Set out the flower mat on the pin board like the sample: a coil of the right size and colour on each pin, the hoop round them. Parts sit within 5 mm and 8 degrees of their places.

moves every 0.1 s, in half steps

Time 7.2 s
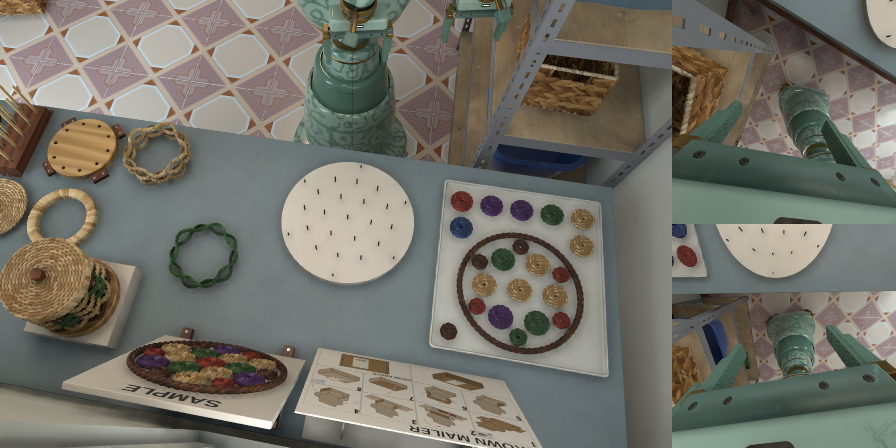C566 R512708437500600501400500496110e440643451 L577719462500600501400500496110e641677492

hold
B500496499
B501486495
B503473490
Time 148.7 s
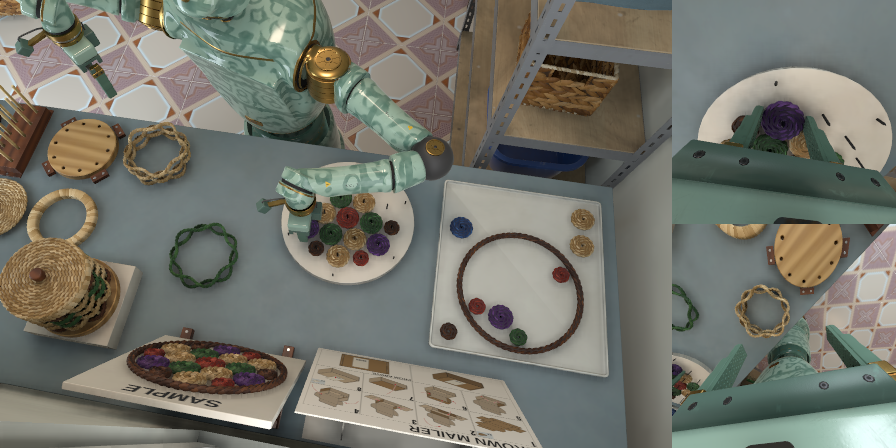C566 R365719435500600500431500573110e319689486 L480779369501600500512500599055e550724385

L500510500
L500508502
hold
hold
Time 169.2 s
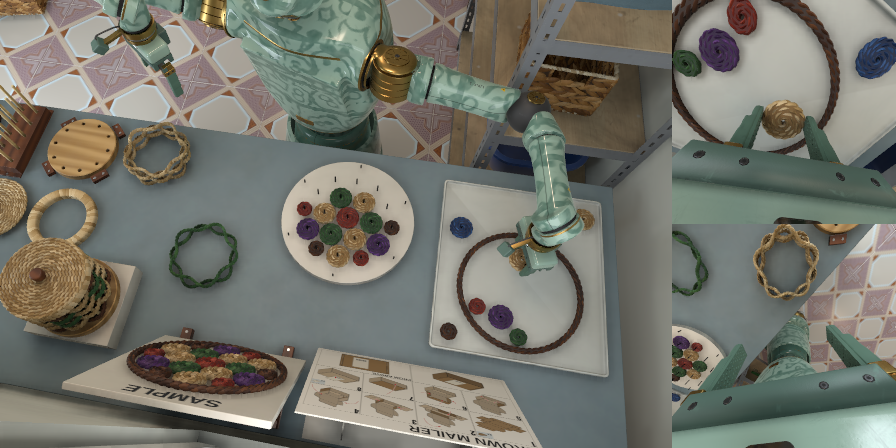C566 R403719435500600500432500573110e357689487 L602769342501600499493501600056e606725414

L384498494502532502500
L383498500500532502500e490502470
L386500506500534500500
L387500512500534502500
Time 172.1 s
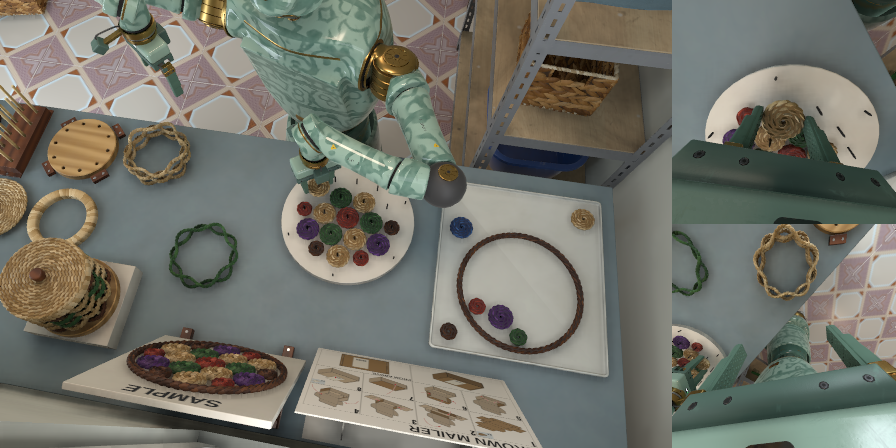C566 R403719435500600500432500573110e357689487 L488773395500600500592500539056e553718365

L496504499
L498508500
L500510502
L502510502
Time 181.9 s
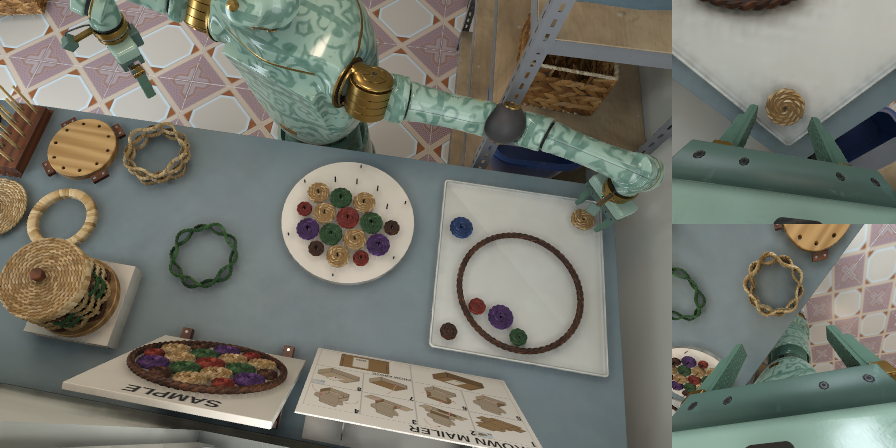C566 R388719436500600500440500580110e348689491 L656778375500600500461500592070e594731412

hold
L500506502
L499516504
L499522504
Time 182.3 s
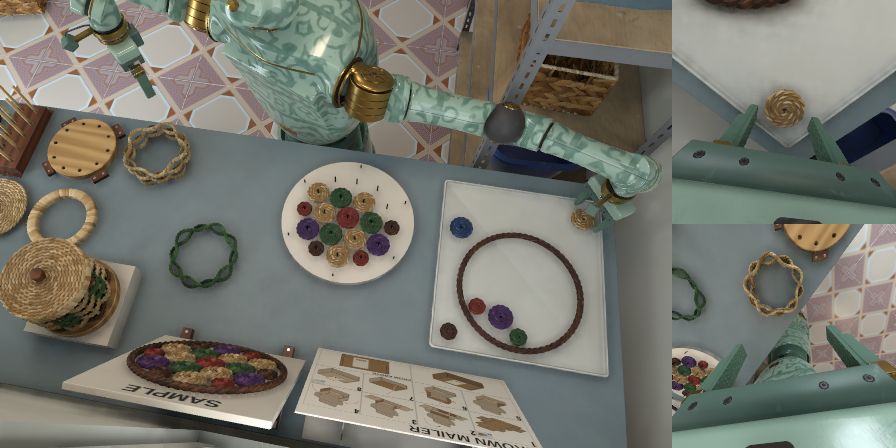C566 R388719436500600500440500580110e348689491 L656780376500600500461500592070e594732412

L500522500
L500516500
L500508500
hold
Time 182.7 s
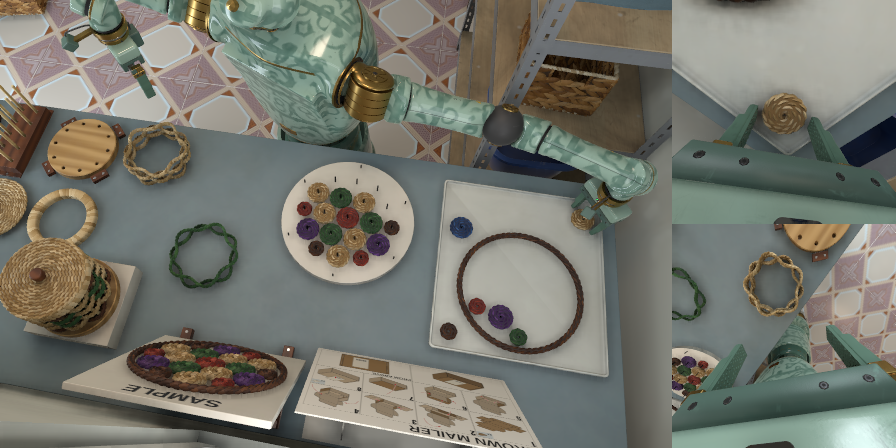C566 R388719435500600500440500580110e348689491 L656784376500600500461500592070e594734412

hold
L500500500500500500480
hold
hold
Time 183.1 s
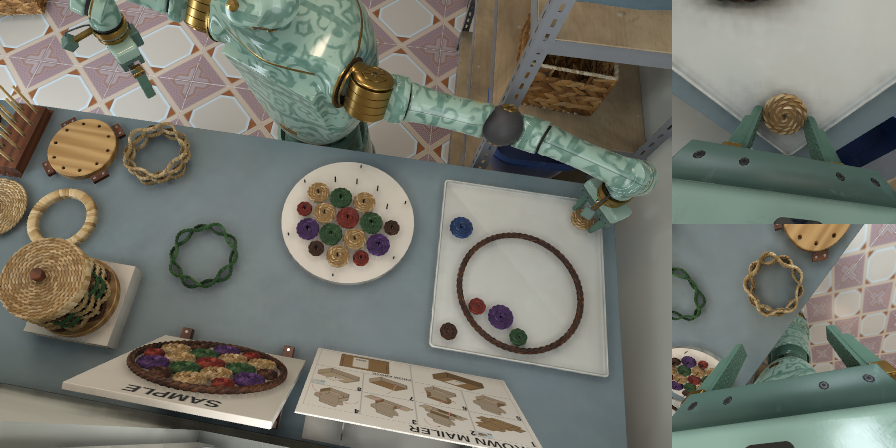C566 R388719436500600500440500580110e348689491 L656784376500600500461500592057e594734412

hold
L500496502500500500492
L500478502
L496456497
L480436485
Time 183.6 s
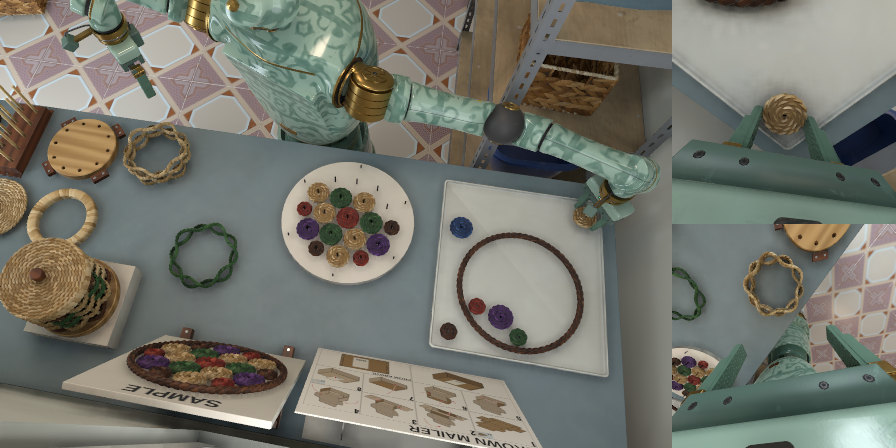C566 R388719435500600500440500580110e348689491 L656779375500600500461500592057e595732413

L460430470
L436448453500498500500
L418472440
L406490436
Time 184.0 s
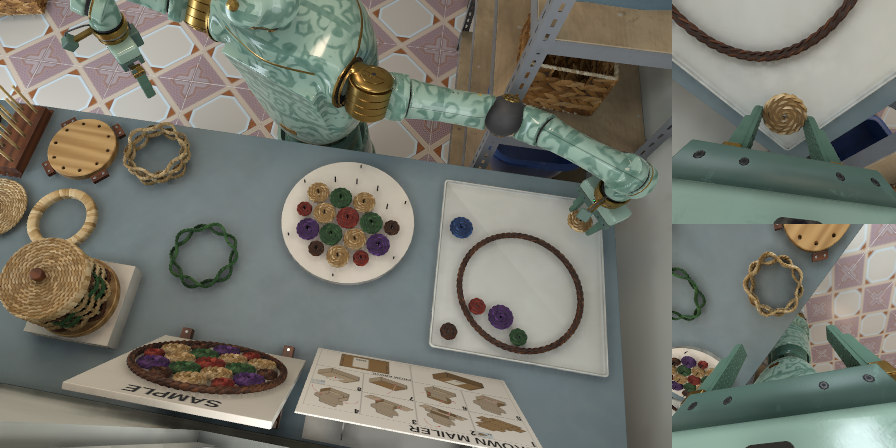C566 R388719436500600500440500580110e348689491 L643769366501600500460500592057e595731417

L400498437500500502500e501502508
L397500441e499500504
L397500445e501492494
L394500449500498502500e499492492
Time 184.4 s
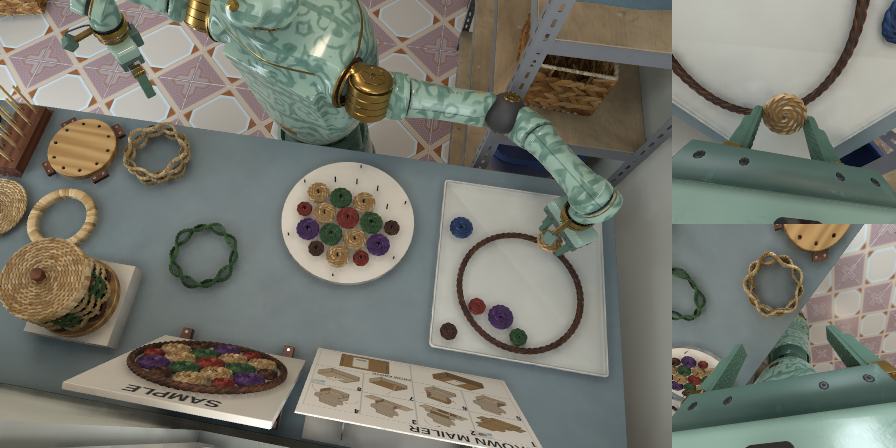C566 R388719435500600500440500580110e348689491 L622769354501600500460500592057e596731418

L394500453
L391500456
L390500462
L385500468e496488473
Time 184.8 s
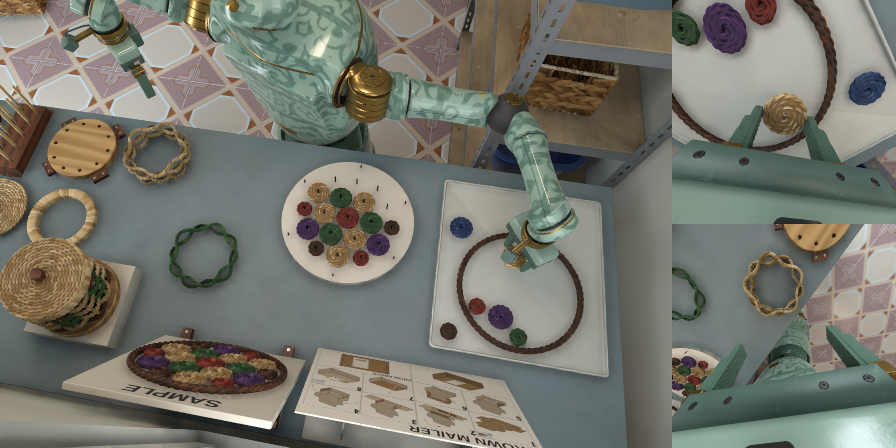C566 R388719435500600500440500580110e348689491 L600769344501600500460500591057e595727415

L387498472500498502500e494494469
L386498478
L383500483
L382500489
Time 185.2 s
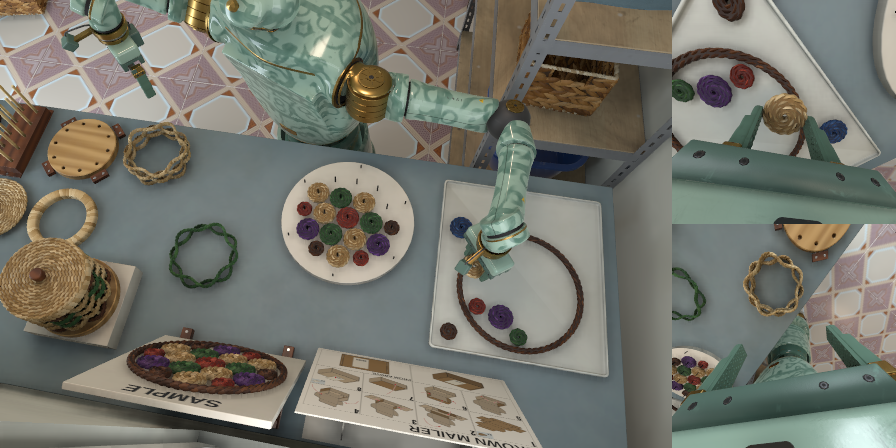C566 R388719436500600500440500580110e348689491 L576769340501600500459500591057e594724408

L384500494e488492458
L383500500e486496456
L384498506500498502500e483494451
L383498512e479492449
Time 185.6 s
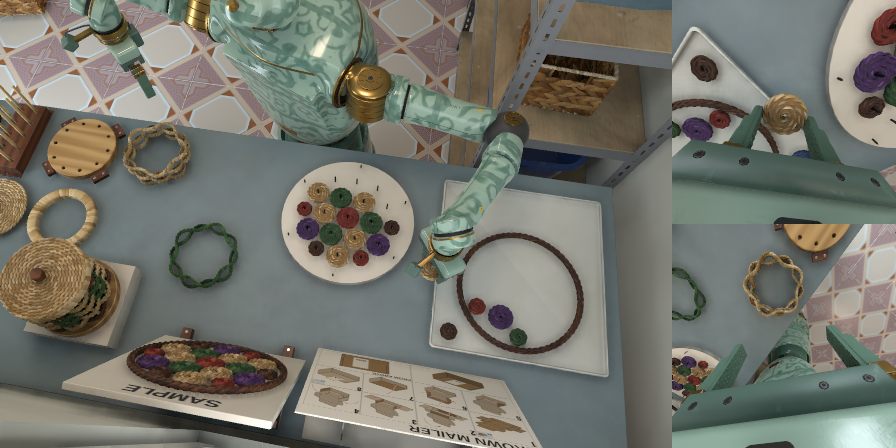C566 R388719435500600500440500580110e348689491 L551769339500600500458500591057e591723398

L384498518e474494444
L386500522e470500441
L387498528
L390498533500498500500
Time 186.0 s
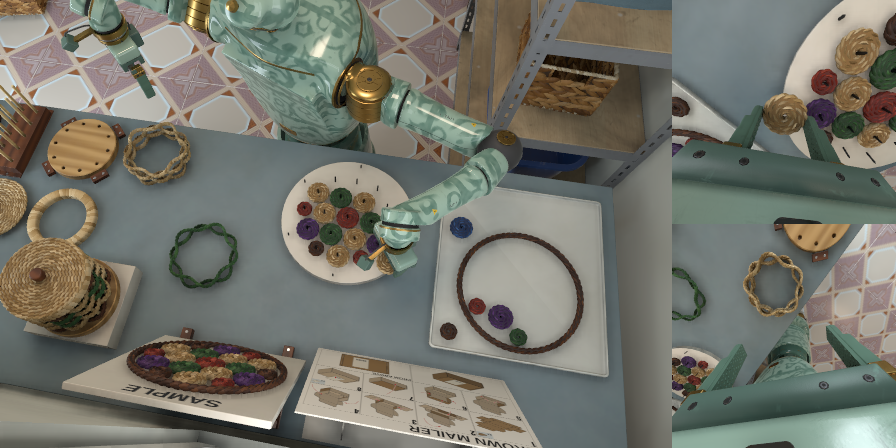C566 R388719435500600500440500580110e348689491 L527769344500600500458500591057e585722386

L390498537
L389500541500500502500
L395500546500500502500
L396498550e431496434
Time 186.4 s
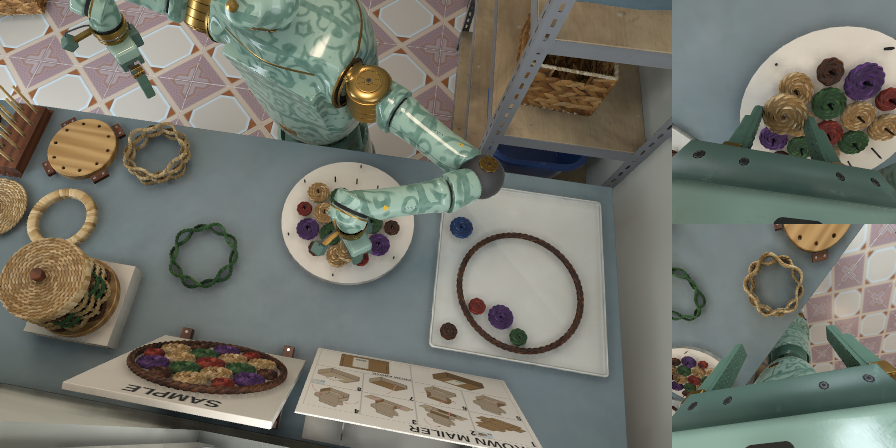C566 R388719435500600500440500580110e348689491 L504769352501600500457500590057e573723371

L398498552e420494434
L406498551
L418500549500498502500
L436498539
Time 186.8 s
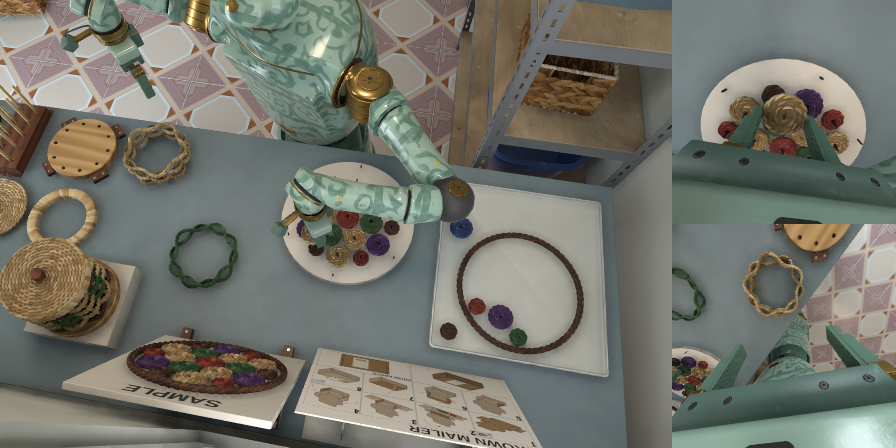C566 R388719435500600500440500580110e348689491 L484769363501600500456500590057e555722358

L453498530
L476498515
hold
hold
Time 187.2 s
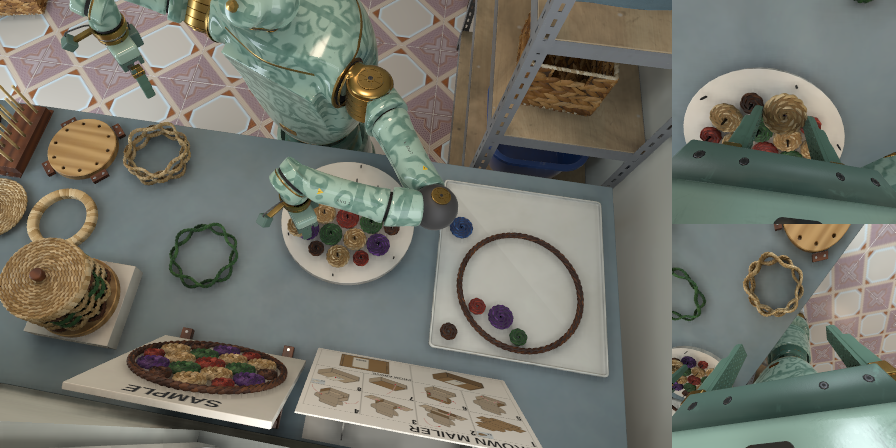C566 R388719435500600500440500580110e348689491 L478769367500600500456500590057e549722355

hold
B499500501
L500500502 B493504507
B483511519
